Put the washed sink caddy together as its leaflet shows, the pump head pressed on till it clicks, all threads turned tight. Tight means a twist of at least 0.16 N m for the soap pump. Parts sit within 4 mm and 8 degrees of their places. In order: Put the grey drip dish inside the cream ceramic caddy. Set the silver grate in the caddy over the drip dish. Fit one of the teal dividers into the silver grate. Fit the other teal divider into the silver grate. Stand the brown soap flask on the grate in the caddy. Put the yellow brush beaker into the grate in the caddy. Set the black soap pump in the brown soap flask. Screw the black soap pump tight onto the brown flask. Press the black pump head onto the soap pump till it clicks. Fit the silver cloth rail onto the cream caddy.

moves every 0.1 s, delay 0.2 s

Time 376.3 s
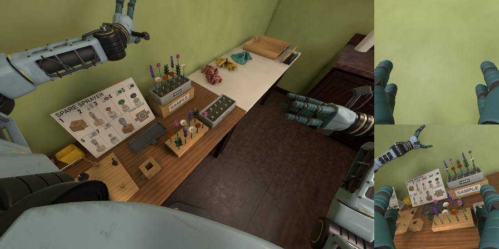C553 R585571318416507554552541575112t519434631i519566631m481566631r481434631e598608233 L446540405502499600482598501112t519566631i519434631m481434631r481566631e394542293

hold
hold
hold
hold
hold
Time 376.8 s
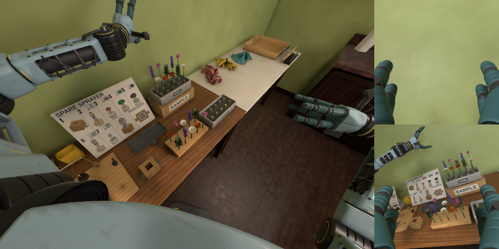C553 R588571317416507554552541575112t519434631i519566631m481566631r481434631e599607232 L446540405502499600482598502112t519566631i519434631m481434631r481566631e394542293

hold
R500499498
hold
R500499498
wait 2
L497499497
L487500494499498498500
L468503487498494494500
L445509476495489489500e479506472
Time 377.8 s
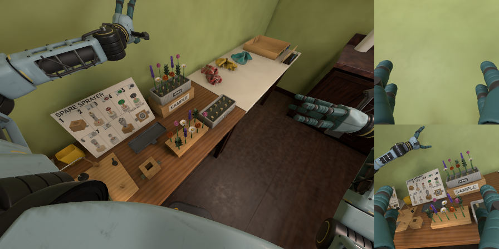C553 R589571317416507554552541575112t519434631i519566631m481566631r481434631e599607232 L445540405501499600482598501112t519566631i519434631m481434631r481566631e393542292

L427519464492484482500e471514458
L421534451489482475500e470526448
L430551441486482467500e472540443
L454565436484485461500e480552445
L487571436483490456500e491566454
